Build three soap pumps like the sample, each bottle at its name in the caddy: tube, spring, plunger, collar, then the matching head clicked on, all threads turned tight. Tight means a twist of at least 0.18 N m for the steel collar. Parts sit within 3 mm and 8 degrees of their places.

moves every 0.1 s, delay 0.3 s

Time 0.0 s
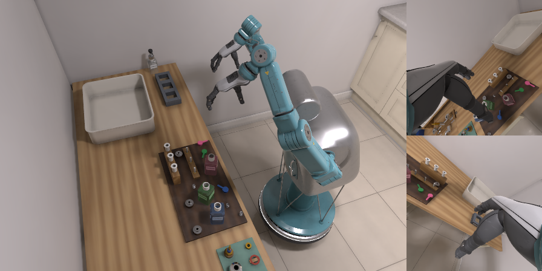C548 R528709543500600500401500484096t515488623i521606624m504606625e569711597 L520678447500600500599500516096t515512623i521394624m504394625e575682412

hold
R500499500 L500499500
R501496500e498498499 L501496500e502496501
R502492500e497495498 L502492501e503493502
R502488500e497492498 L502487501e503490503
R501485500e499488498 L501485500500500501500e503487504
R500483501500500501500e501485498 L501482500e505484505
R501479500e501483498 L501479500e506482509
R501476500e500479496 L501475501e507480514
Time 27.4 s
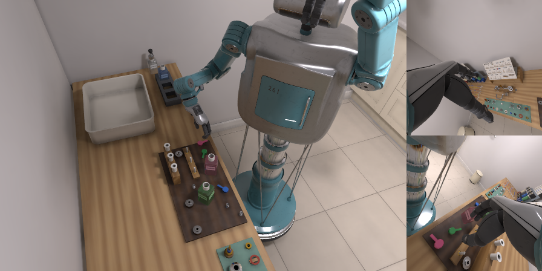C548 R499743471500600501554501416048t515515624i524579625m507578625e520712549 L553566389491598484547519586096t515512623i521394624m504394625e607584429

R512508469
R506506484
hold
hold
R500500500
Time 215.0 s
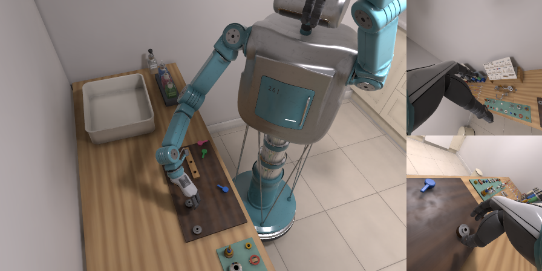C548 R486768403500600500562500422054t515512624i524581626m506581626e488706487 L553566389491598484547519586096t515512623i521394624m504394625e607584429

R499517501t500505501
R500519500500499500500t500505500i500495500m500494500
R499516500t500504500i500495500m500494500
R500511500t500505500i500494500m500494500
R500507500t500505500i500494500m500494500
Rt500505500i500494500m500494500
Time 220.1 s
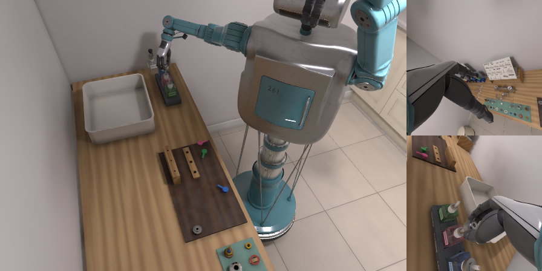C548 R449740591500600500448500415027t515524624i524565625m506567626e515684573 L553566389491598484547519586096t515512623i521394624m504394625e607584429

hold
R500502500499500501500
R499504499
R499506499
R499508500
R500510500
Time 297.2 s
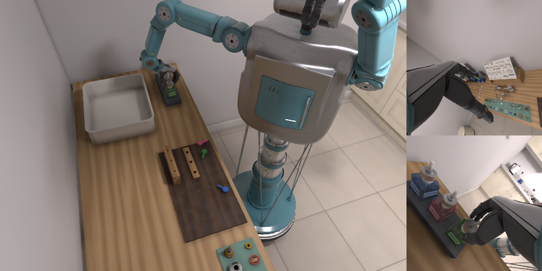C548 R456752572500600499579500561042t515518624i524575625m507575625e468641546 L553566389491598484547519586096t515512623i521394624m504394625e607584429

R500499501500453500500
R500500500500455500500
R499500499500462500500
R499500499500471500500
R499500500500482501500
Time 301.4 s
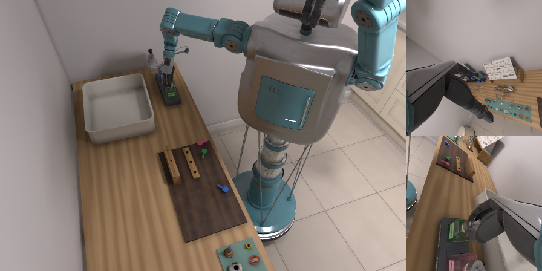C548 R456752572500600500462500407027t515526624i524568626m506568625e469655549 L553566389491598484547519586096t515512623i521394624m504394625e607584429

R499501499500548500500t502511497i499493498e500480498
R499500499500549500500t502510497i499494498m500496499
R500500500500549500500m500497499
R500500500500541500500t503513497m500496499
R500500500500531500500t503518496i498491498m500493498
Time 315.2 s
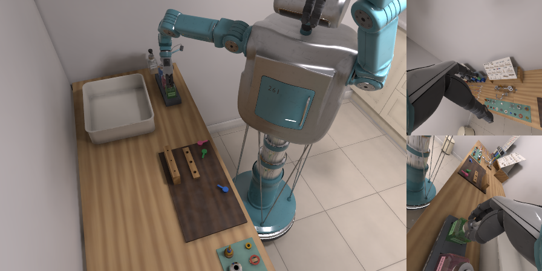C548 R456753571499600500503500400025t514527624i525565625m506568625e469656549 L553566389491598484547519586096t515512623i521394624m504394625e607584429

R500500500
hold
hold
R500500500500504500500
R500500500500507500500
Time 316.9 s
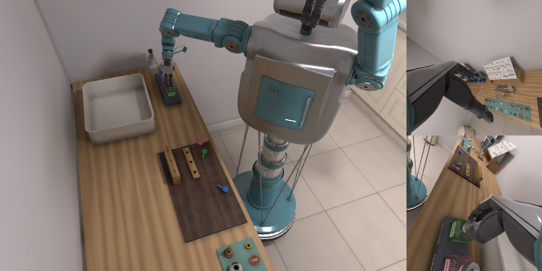C548 R456753572499600500487500401024t513527624i525565625m505568625e469656549 L553566389491598484547519586096t515512623i521394624m504394625e607584429

hold
R500500500500504500500
R500500500500507500500
R500500500500506500500
hold
R499500500
hold
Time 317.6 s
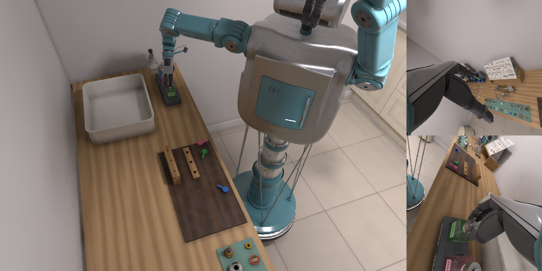C548 R456753572499600500482500402024t513527624i525564625m505568625e469655549 L553566389491598484547519586096t515512623i521394624m504394625e607584429

Rt512538483i496482493m501478490
hold
hold
R500500500500504500500
R500500500500507500500
R500500500500506500500
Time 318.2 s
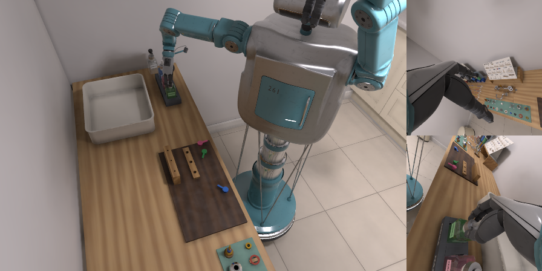C548 R456753571499600500481500402025t515527624i525564625m507568625e469655549 L553566389491598484547519586096t515512623i521394624m504394625e607584429

hold
hold
R500500500500504500500
R500500500500507500500
R500500500500506500500
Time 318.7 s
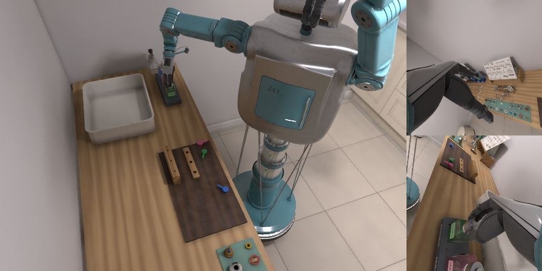C548 R456753571499600500476500403025t514527624i525564625m507568625e469655549 L553566389491598484547519586096t515512623i521394624m504394625e607584429

Rt513538482
hold
hold
Rt497523489i499492497m498485494
Rt495516493i499488496m498490496
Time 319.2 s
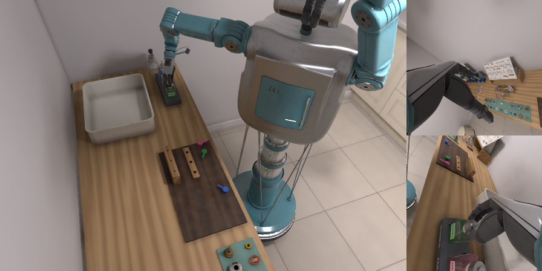C548 R456753571499600500470500405022t519528624i524562624m507568625e469654548 L553566389491598484547519586096t515512623i521394624m504394625e607584429

R500499504m499490497
R500500504501502500500t497515492i498484494m500488495
R500500504501505500500t498516492i497483494m500487495
Ri496482494m498487494
Rt499516491m497487494
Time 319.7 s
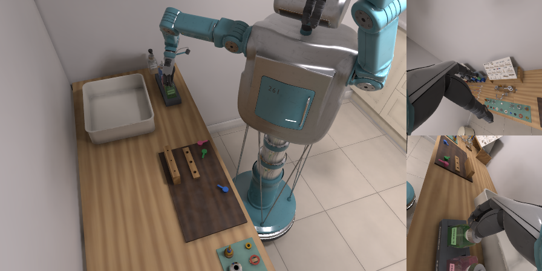C548 R456753570499600500469499405000t522552617i524558624m506555622e469654548 L553566389491598484547519586096t515512623i521394624m504394625e607584429

Rt498510494i497485494m499489495
Rt498503498i499489496m503492497
R500501501500500500500t498496501i500493498m503496499
Rt497489503i500497500m500499500
Rt496486504i500501501m499502501
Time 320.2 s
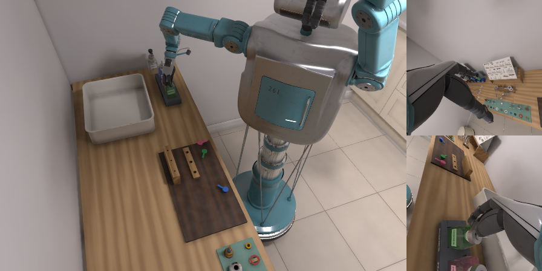C548 R456752570499600500465499406000t519553617i523558625m505554623e468654548 L554566389491598484547519586096t515512623i521394624m504394625e607584429

Rt497488504i500501501
hold
Rt498494503i500499500
R499500502t499510496i498491496m500493497
R499493502t501523488i497485493m499486493
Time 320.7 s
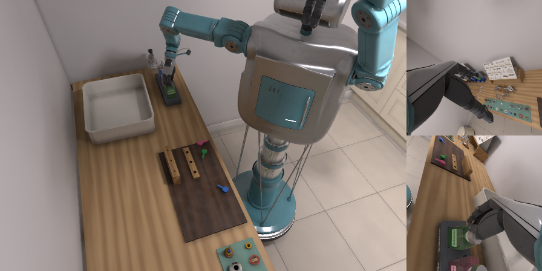C548 R457752570499600499465499406000t518543620i524558626m506555624e468653548 L553566389491598484547519586096t515512623i521394624m504394625e607584429

R499484501t502527485i497484492m499484491
R500479501t503523487m499486492
R500478502t503519490
R500478501t503516491
R500479500t498483509i498504503m501507506
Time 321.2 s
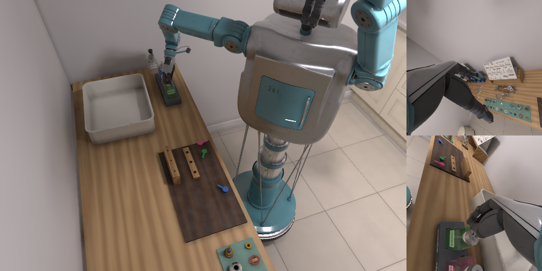C548 R456748570499600499465499406000t516553617i525552624m505550622e468651548 L553566389491598484547519586096t515512623i521394624m504394625e607584429

R500482500t498486509i498501503m501504506
R500490500t498488507i498499501m501503504
Rt499498501i497493497m500499499
Rt499497501i498493498m500499500
R500499499t498492502i499496499m500502501
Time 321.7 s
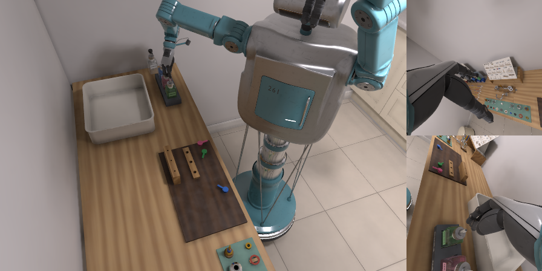C548 R456738570499600500465499406000t517553620i525555626m506548624e467642545 L553566389491598484547519586096t515512623i521394624m504394625e607584429

R501490491t498485504i500502501m500508503
R501481480t497474504i501513501m500519503
R502476466t497465503i501522501m500524503
R503475453t497471501i501517499m500524501
R503481444t499485500i499513499
R503488440t500494500i498505499
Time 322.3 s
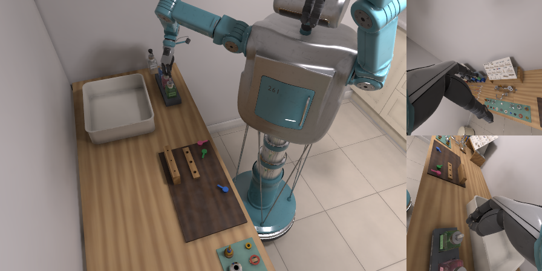C548 R457734566499600500465499406000t516544622i526557627m506553625e467636543 L553566390491598484547519586096t515512623i521394624m504394625e607584429

R502492439
R502493439t501500500
R503493438e508477480
R503493438t501501501i499499499m501500499e507480481
R503494439t501501501e508483484 Le500500499
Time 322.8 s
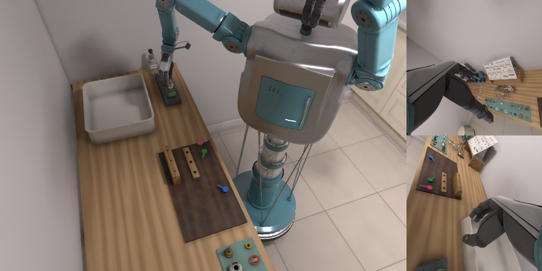C548 R458725537499600500465500406046t514516624i525577626m506576626e470614531 L553566389491598484547519586096t515512623i521394624m504394625e607584429

R503494440e507486487
R503494447
R502494457
R501497474
hold
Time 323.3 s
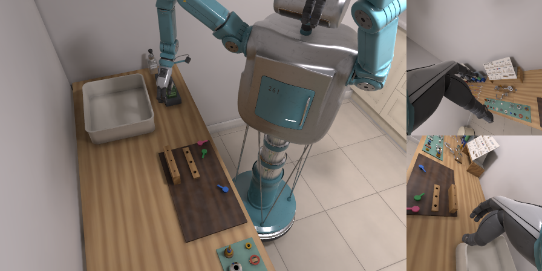C548 R459722504499600500465500406044t515517624i524576625m507576625e474604522 L553566389491598484547519586096t515512623i521394624m504394625e607584429

R500500499
hold
hold
R501501500
R503504500500499498500
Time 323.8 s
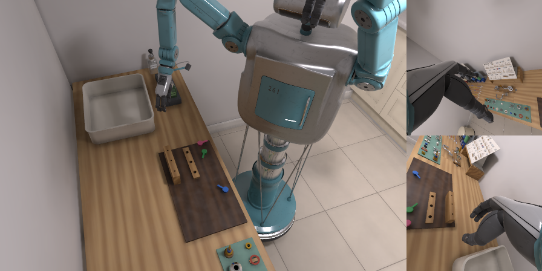C548 R459720492499600500465499406044t515517624i524576625m507576625e475602519 L553566389491598484547519586096t515512623i521394624m504394625e607584429

R507508499501498497500
R511511499501497496500e494509507
R516514498501495494500e493513512
R520518497500494493500e491517514
R524521496500493492500e489522514
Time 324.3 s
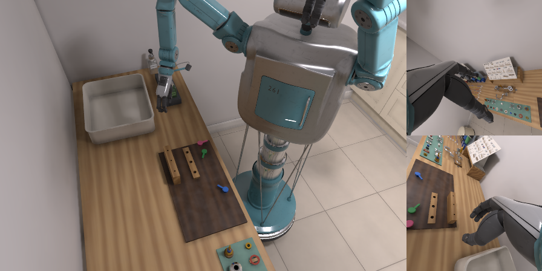C548 R461722492502600500467501406044t515517624i524576625m507576625e473605521 L553566389491598484547519586096t515512623i521394624m504394625e607584429

R528522494501491491500e489525516
R531523492501490491500e489529518
R533524491500489492500e490534519
R535525490499488492500e490539518
R536524487498487492500e492543518
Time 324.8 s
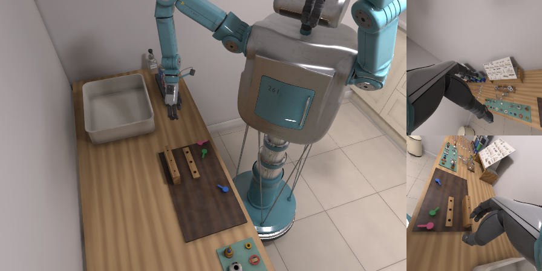C548 R473732490515599502478505403044t515517624i524576625m507576625e469614527 L553566390491598484547519586096t515512623i521394624m504394625e607584429

R537523484498487494500
R537523482497486496500
R536522479496486497500
R533520476496487499500
R531518472495488501500
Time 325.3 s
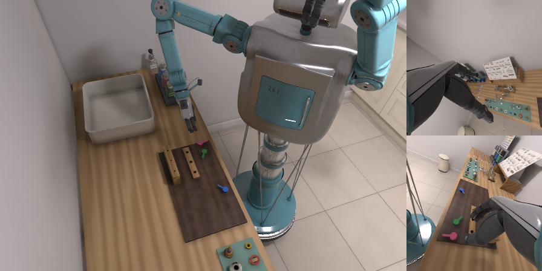C548 R492745483527596505501505400044t515517624i524576625m507576625e464635537 L553566389491598484547519586096t515512623i521394624m504394625e607584430

R528517469495490503500
R526515467495492504500
R523512464494493505500e519556496
R520509462494495506500e523555493 Le501500498
R517506461495497507500e526553490
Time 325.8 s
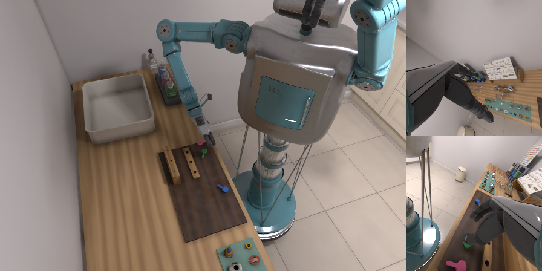C548 R510756468526597504526497404044t515517624i524576625m507576625e468671542 L553566389491598484547519586096t515512623i521394624m504394625e607584430

R514504461496499507500e528550486
R511501461497501507500e530546483
R509499463497503507500e532541481
R508497465498505507500e533537481
R506495468499506506500e533532479
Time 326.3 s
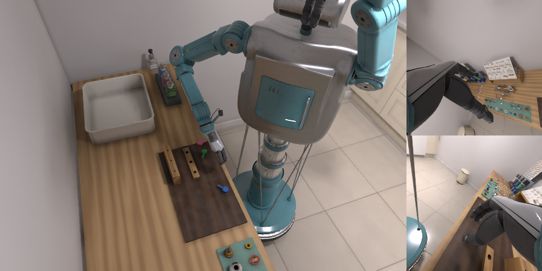C548 R519760449515599497534492406044t515517624i524576625m507576625e479694537 L553566389491598484547519586096t515512623i521394624m504394625e607584429

R505494472500506505500e533528479
R504493475501506504500e532523479
R504493478501507503500e530520479 Le500500501
R503493481501507502500e527516481
R503494485502506501500e524513483
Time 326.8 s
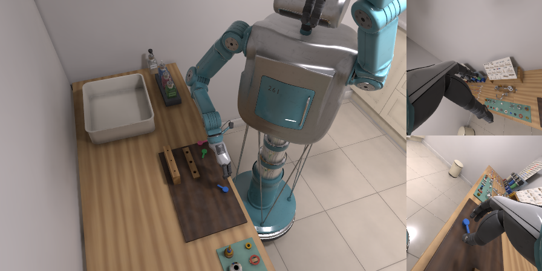C548 R522758431504600495526494404044t515517624i524576625m507576625e496713526 L553566389491598484547519586096t515512623i521394624m504394625e607584429

R503494489502505501500e522509485
R503495491502505501500e518507487
R503496493502504500500e515505489
R502496495e511504492
R501497497501501500500
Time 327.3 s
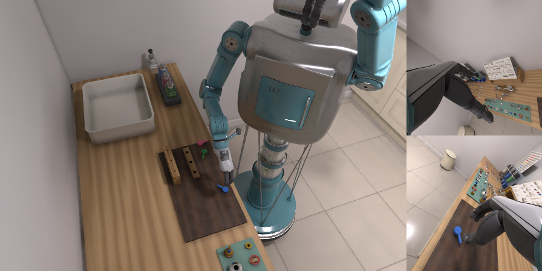C548 R523755421500600498515498401044t515517624i524576625m507576625e510721516 L553566389491598484547519586096t515512623i521394624m504394625e607584429

R500499498
hold
hold
hold
R500513501499510500500
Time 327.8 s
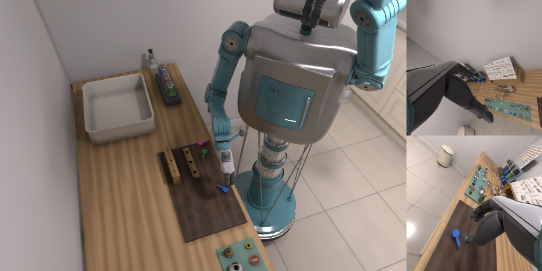C548 R524753419500600500511500401044t515517624i524576625m507576625e515723512 L553566389491598484547519586096t515512623i521394624m504394625e606584430

R500526501499519500500e522503510
R501530501500523500500e518502509
R501526500500523501500e512501505
R500517500499515501500e508501503
R500506500
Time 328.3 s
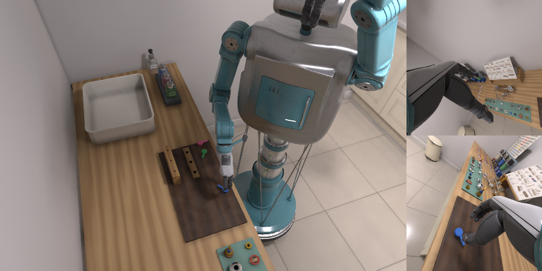C548 R524760419500600500493500400044t515517624i524576625m507576625e519724514 L553566390491598483547519586096t515512623i521394624m504394625e607584429

hold
hold
hold
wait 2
R500508500501500499500t500505500i500495500m500495500
R499517499
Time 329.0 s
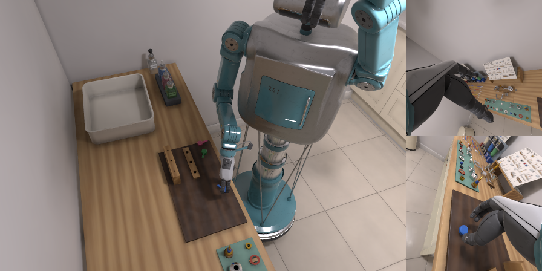C548 R524766419499600499476499403044t515517624i524576625m507576625e523724515 L553566389491598484547519586096t515512623i521394624m504394625e607584429

R499519499t500505500
R500516499t500504500i500496500m500495500e495500499
R500511500t500504500i500496500e493499499
R500507500t500504500i500496500m500495500
Rt500505500i500496500m500495500
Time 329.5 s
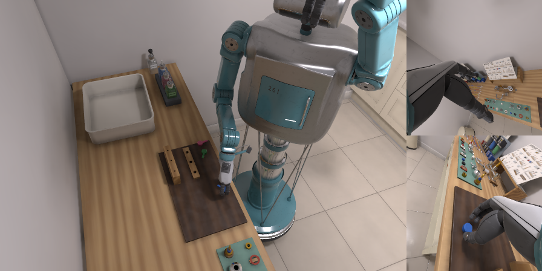C548 R524772419500600500476500403034t515522624i524571625m507572625e523724515 L553566389491598484547519586096t515512623i521394624m504394625e607584429

Rt500505500i500496500m500495500
Rt500505500i500496500m500495500
Rt499500500i500495500m500501500
Ri500495500m500501500
Ri500495500
